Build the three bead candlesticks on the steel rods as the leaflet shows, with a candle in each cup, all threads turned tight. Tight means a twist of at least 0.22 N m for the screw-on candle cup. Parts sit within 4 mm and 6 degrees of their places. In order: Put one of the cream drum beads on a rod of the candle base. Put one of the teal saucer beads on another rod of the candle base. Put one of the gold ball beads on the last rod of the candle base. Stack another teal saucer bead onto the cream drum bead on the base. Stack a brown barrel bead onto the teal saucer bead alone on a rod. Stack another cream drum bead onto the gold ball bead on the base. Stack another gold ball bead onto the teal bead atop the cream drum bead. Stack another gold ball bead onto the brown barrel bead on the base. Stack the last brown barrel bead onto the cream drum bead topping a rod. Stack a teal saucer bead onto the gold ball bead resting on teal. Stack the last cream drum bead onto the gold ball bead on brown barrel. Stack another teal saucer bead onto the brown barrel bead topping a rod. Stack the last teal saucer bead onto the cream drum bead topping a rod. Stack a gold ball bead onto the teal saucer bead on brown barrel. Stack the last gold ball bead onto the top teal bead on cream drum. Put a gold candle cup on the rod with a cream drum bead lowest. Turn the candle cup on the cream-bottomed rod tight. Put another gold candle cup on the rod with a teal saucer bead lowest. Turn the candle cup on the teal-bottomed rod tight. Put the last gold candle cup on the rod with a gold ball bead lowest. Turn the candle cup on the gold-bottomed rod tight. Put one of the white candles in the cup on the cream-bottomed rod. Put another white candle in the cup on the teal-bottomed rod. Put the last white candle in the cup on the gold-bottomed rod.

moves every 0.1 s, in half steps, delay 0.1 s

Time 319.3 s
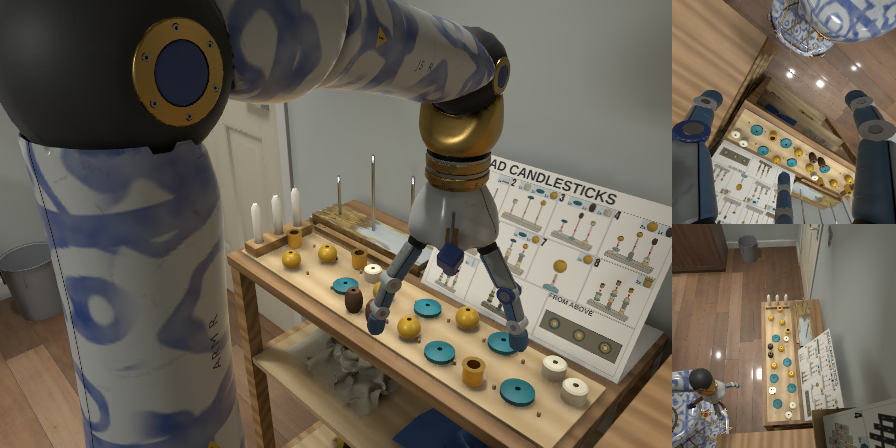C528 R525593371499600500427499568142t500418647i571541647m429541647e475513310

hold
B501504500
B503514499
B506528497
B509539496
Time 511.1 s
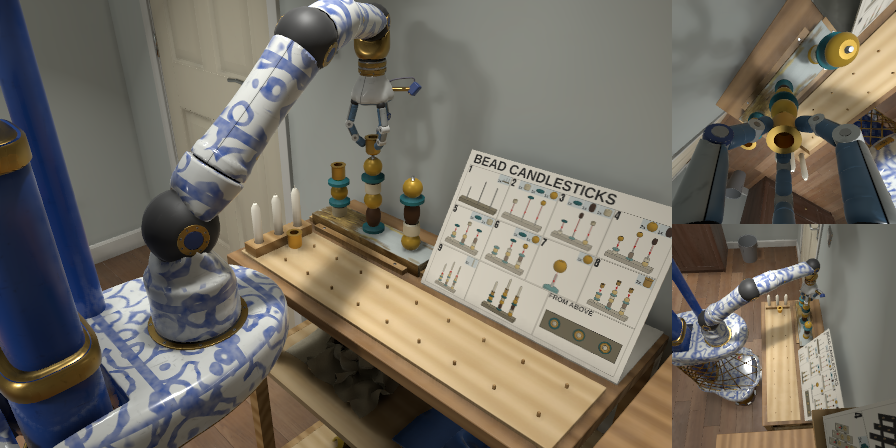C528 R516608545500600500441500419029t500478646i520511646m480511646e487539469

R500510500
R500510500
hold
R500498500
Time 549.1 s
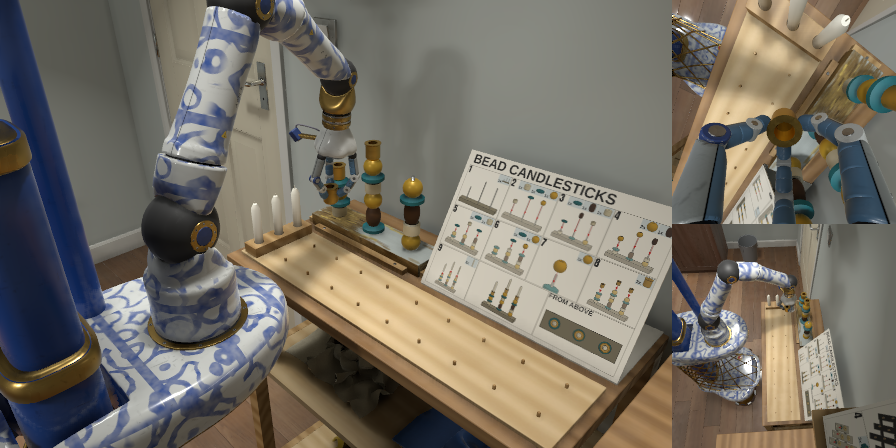C528 R494629528491599504571504570028t500475646i522513646m486508645e464525465

R561456487500462500500
R563458487500462500500
R567460489500462500500
R569460490500462500500
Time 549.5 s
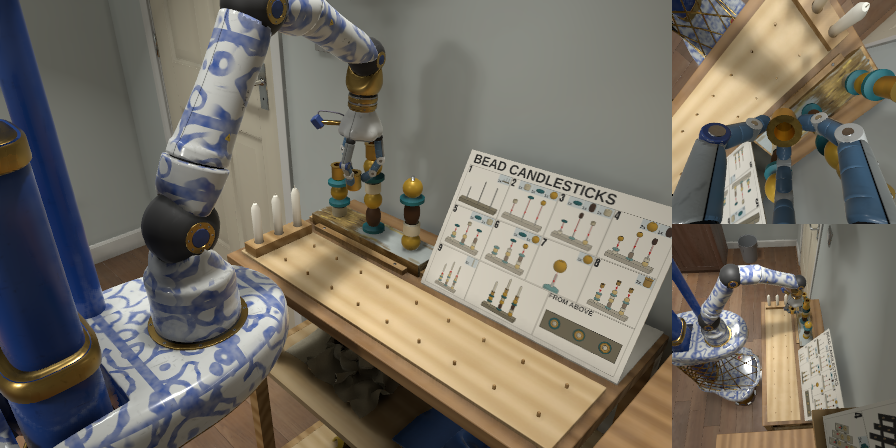C528 R509618525490599502546503589028t500475646i522513646m486508645e470526463

R573462490499462502500m507494497
R581464491499464502500
R586468491499464502500
R580476493500468500500
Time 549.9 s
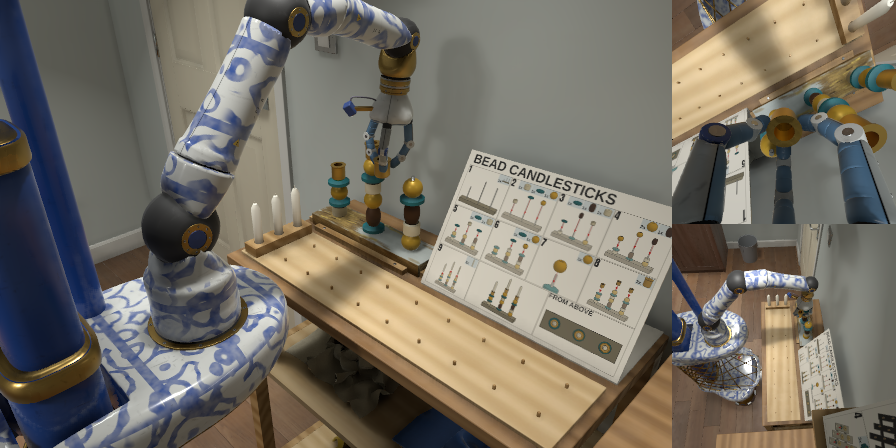C528 R523611523489599499524504597028t500475646i522513646m486508646e477530464

R570486497500474500500
R547498500500484500500
R524506500500492500500
R507504499
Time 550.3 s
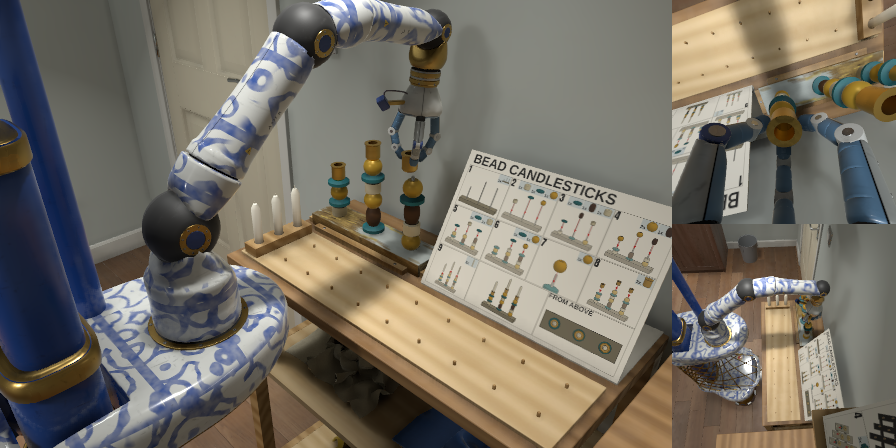C528 R536610523488599497507504600028t500475646i522513646m486508646e487538467

R502500501
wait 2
R500500500
R502504501501500498500
R504508502
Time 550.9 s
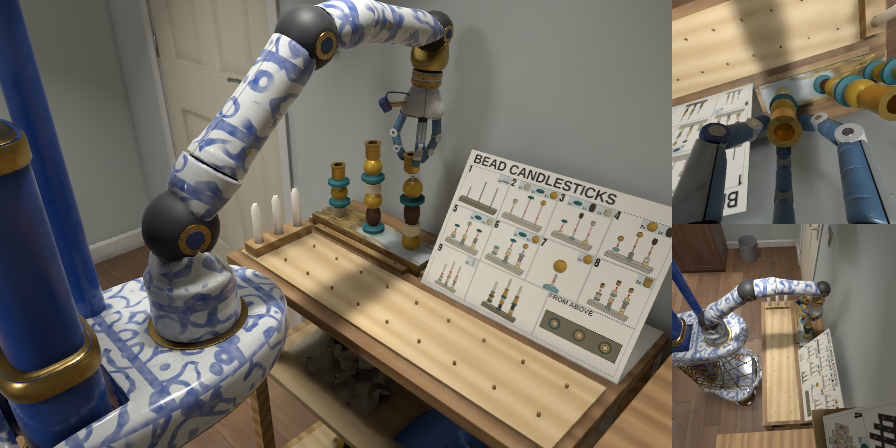C528 R537610523489599497507503600028t500475646i522513646m486508646e487538467

R504508502501500498500
R504508502
R502510501
R500512500
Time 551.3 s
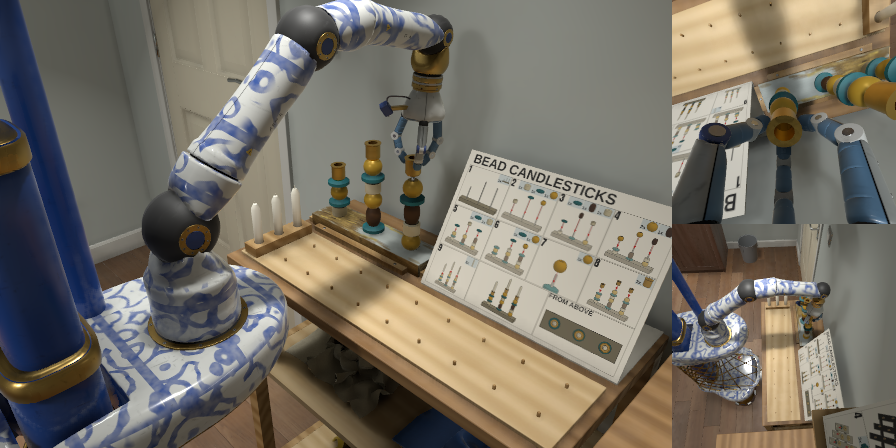C528 R537612523489599498507503600028t500475646i522513646m486508646e487539468

R498512499
R498510499
hold
R500498500
hold
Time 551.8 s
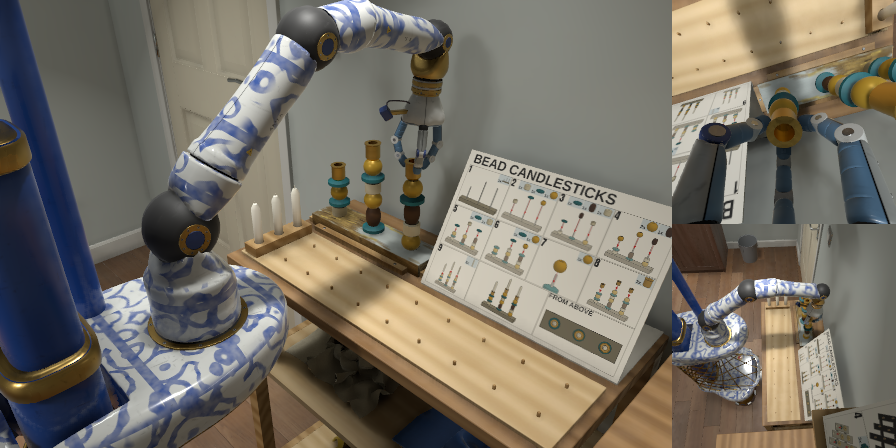C528 R537614523490599498507503600028t500475646i522513646m486508646e487539468

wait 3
Rt500509497m507494496
R500500500500506500500t500513495i487490494m511491493
R501500498500520500500t500515494i484488492m514489491
R500500496500534500500
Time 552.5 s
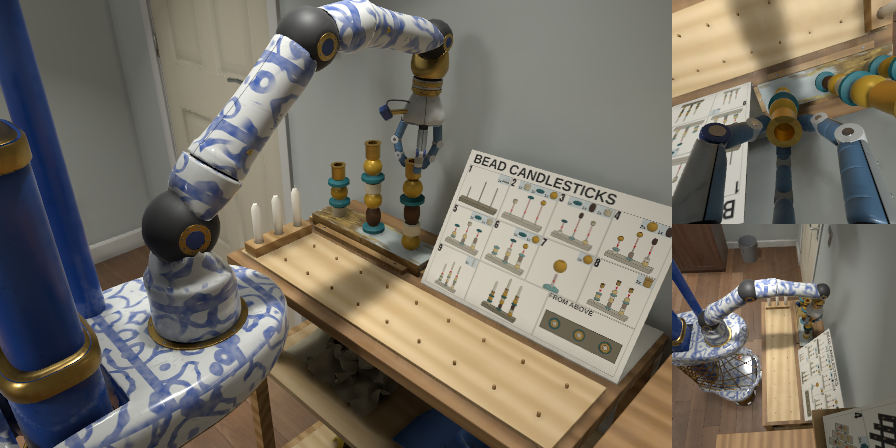C528 R537614523489599498510503599028t500475646i522512646m486507646e487539468

R500500496500538500500t500515493
R500498496500538500500
R500498496500538500500
R500500496500538500500
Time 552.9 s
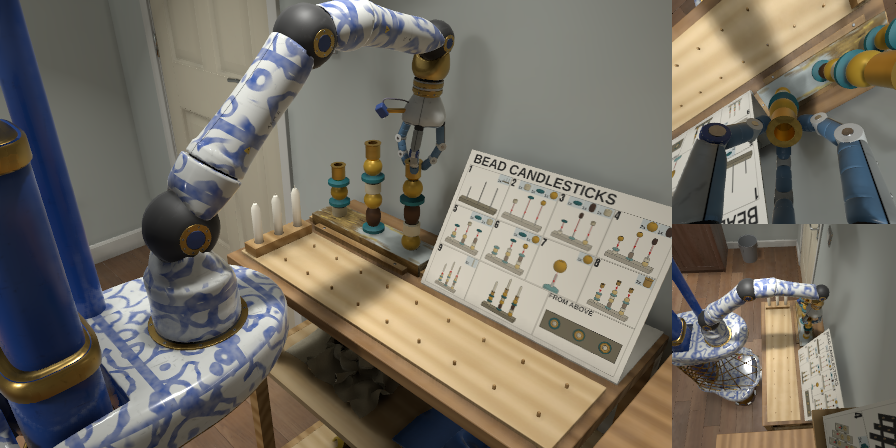C528 R538614523489599501539503592027t500475646i522513646m487507646e486537467

R499498497500538500500
R499498497500536500500
R500498496500536500500
R499498497500536500500
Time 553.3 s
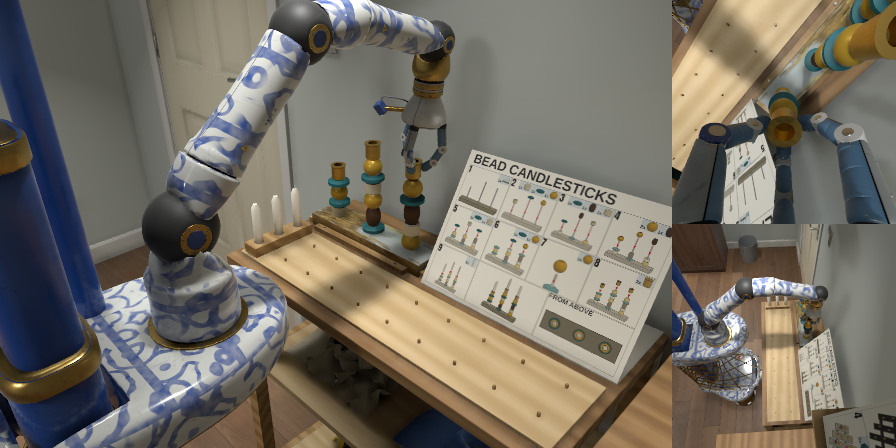C528 R538614522490599503560504580027t500475646i522513646m487507646e485536467

R499498497500538500500
R497500497500538500500
R497498497500538500500
R497498497500538500500
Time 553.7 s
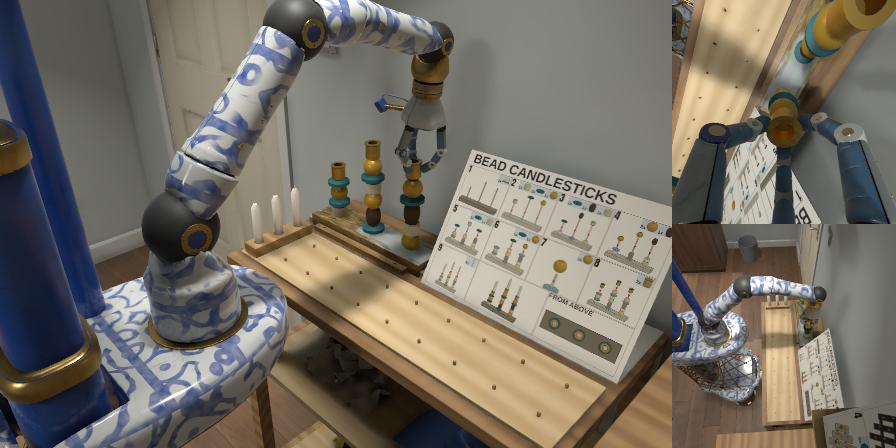C528 R537614522491599506579504561027t500475646i522512646m487507646e483535466

R499498497500536500500
R497498497500536500500
R497498497500538500500
R499500497500530500500t500508497i491493496m507494496
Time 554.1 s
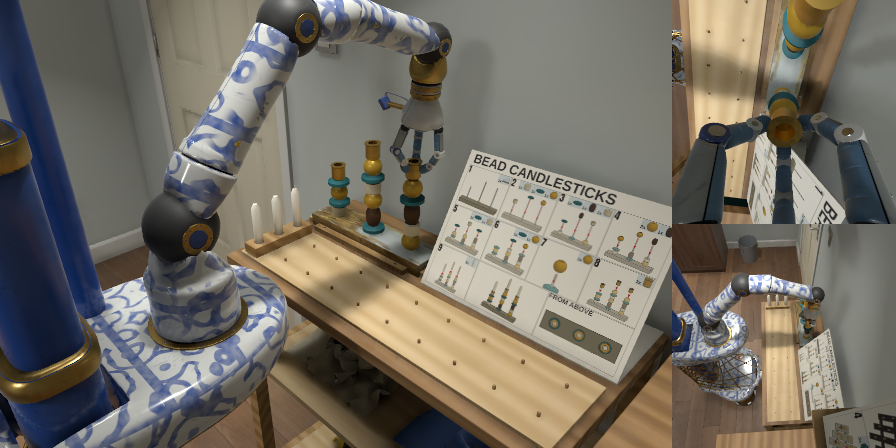C528 R537614521493599508593504538027t500475646i522512646m487507646e481533466

R499500497500516500500t500501500i499499500m501499500
Rt500499500i501500500m499500500
Rt500499500i501501500m498501500
Rt500498500i501501500
R500500500m498500500
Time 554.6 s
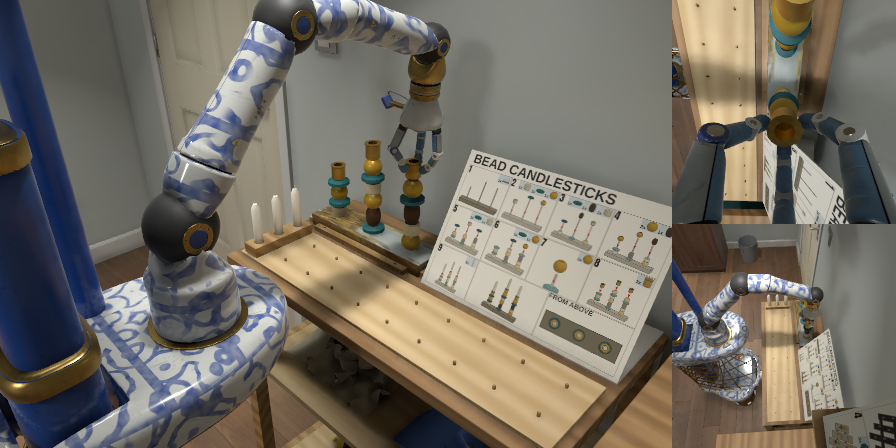C528 R537614521493599508596504527032t500473646i524514647m485509646e479532466

hold
Rt500501500
R497500501496500498500t500502500
R494502504492500494500
R492502507490500493500
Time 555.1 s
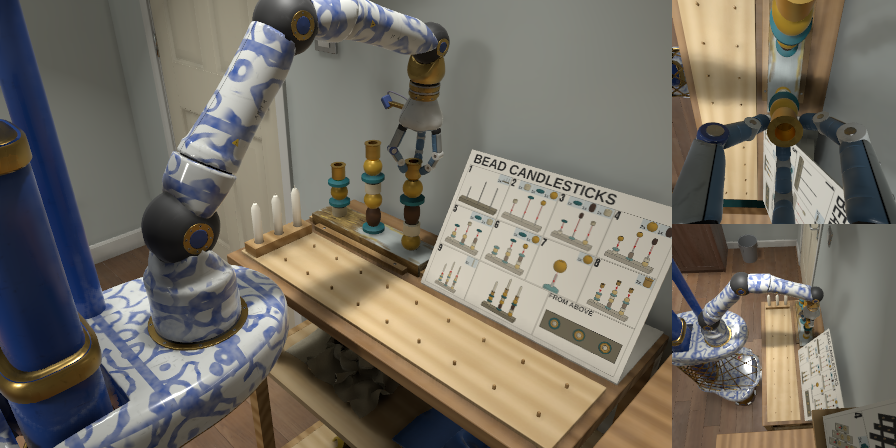C528 R537614521494600507596504527033t500473646i525514647m484509646e479532466

R491502509490500493500
R495502506492480494500m501500499
R496502505495438496500i499499500m502499499
R498500504499406497500m504499498
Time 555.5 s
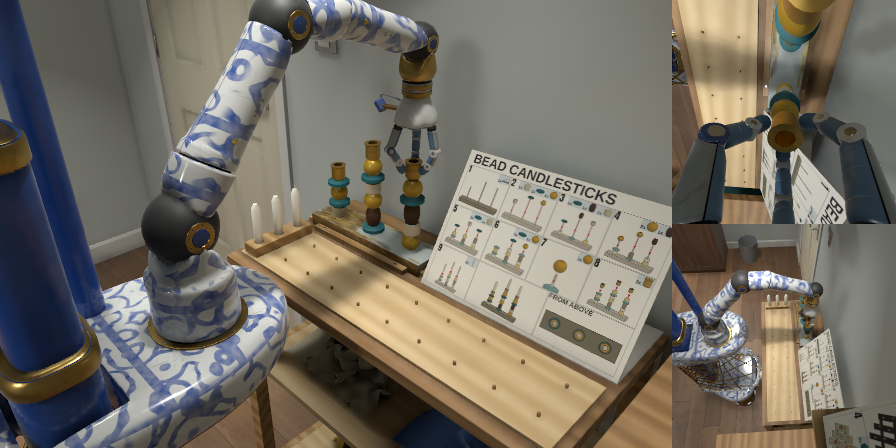C528 R536614522499600500593501537035t500474646i525514647m480510647e478533469

R499500502500392500500m505499498
R499498502500390500500m506499498
R499498502500390500500m507500498
R499500502502390501500m508500498
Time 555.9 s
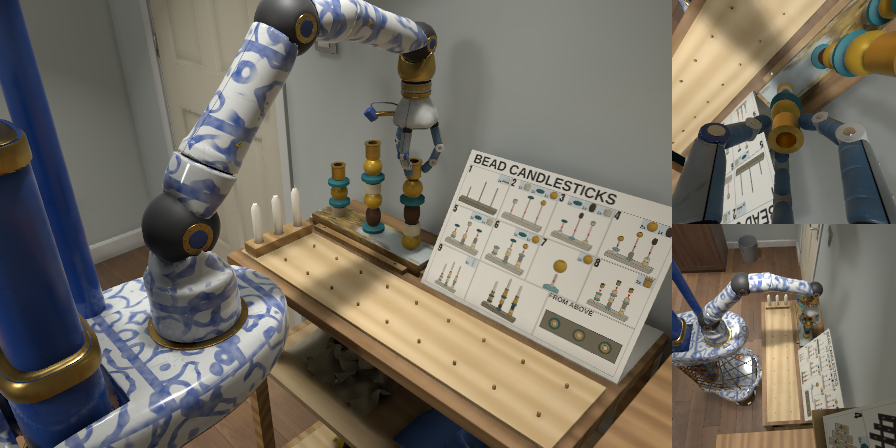C528 R536614522500600500542500591034t500474646i524513647m480509647e480533466

R497500501499390502500m509500497
R497498501499390502500m509500497
R497498503500390500500m510500497
R497500501500390500500i499500499m509501497
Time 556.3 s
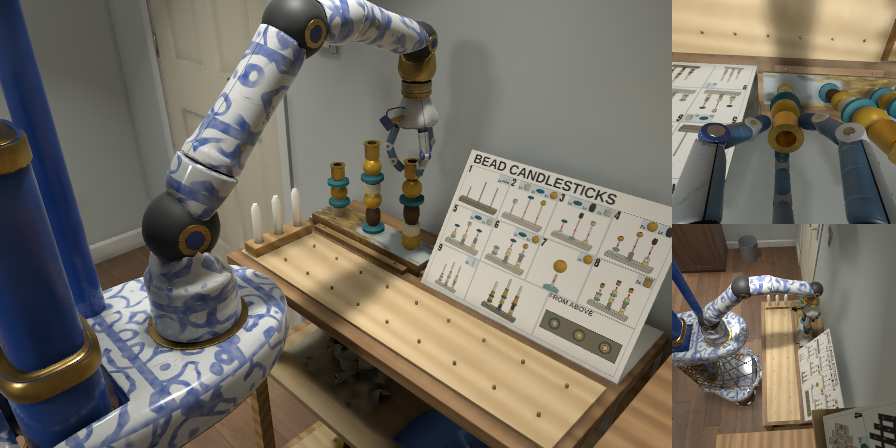C528 R536614522499600500457500590033t500474646i525513647m482508646e484533463

R497500501500388500500m509501497
R498500499500390500500i498500499
R502500496500392500500m506498498
R500500496499390502500
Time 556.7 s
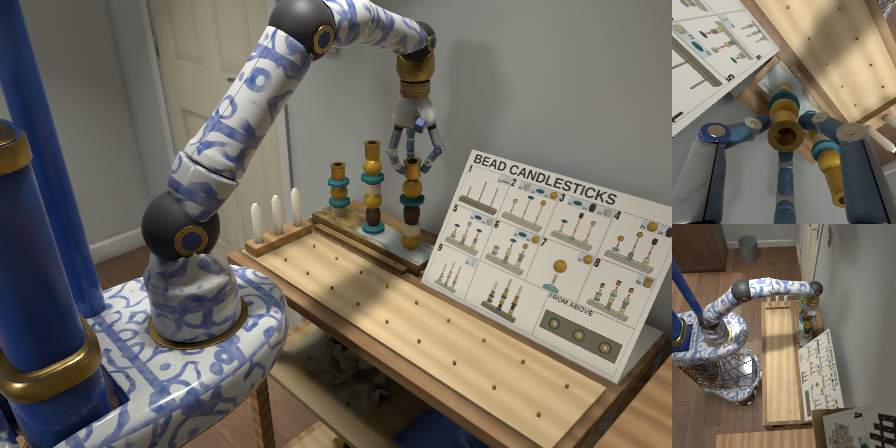C528 R535614523500600500409500542032t500474646i524513646m485511645e486534461

R502500496499390502500
R502500496500390500500t500504501i497498501m499498501
R503500497500390500500t500499501m497498501
R503500497500410500500t500499500i501500500
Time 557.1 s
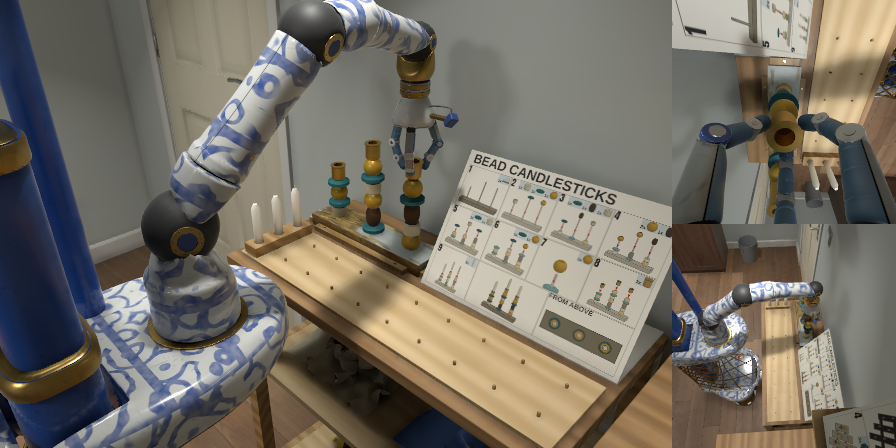C528 R535614523499600500406499466032t500475647i523513647m484512646e489535458

R503500499500452500500t500504498i494497497m508494496
R501500498t500512495i488493493m515490492
Rt500516493i482490491m521488488
Rt500514494i484491492
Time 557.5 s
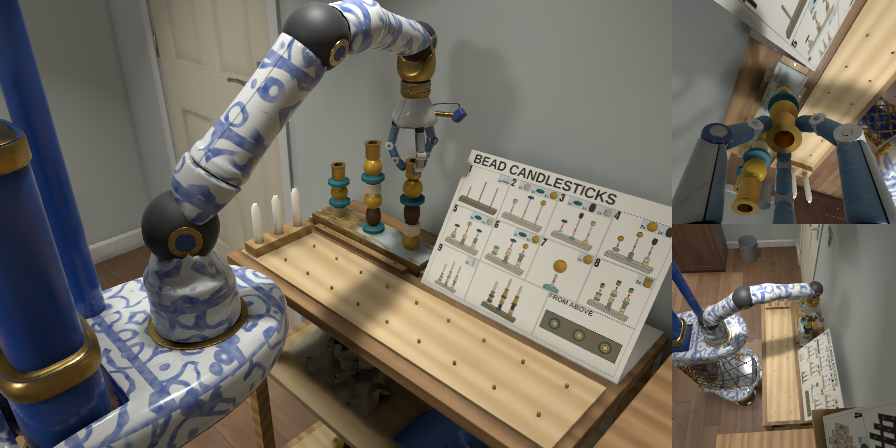C528 R535614523499600500421499438029t500477646i520511645m482510646e491536456

R501500498500520500500
R501500498500564500500
R501500498500598500500m519488490
R501498498500612500500
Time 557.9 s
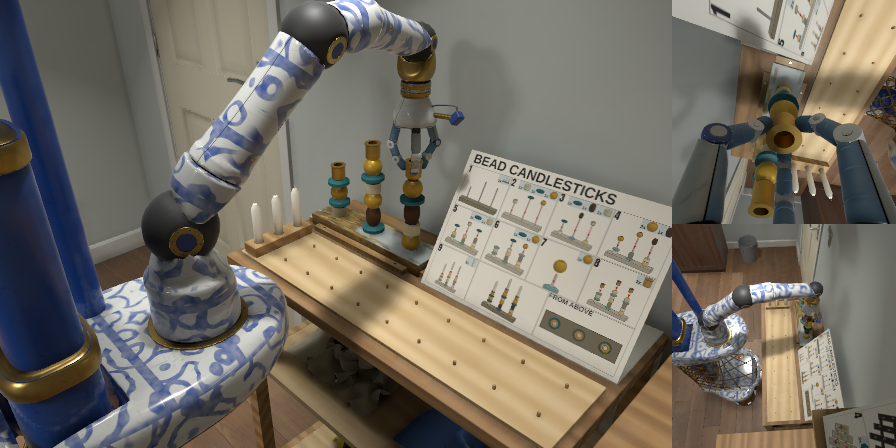C528 R535615523499600500404499472028t500477645i520511645m482511646e489536458

R501498498500616500500
R501498498500616500500
R501498498500616500500
R501498498498616499500
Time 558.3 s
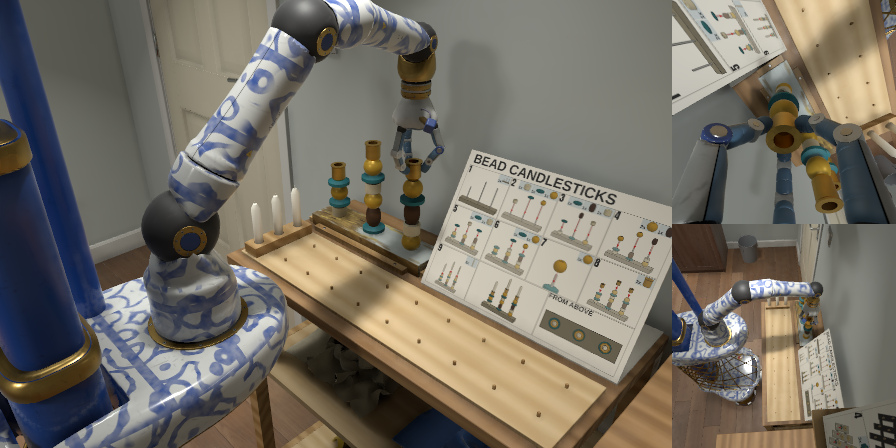C528 R535615523499600500409499542028t500477646i520511645m482511647e487534460

R499498497498614499500
R499498497500614500500i484493493m520488489
R499498497500614500500
R499498497500614500500
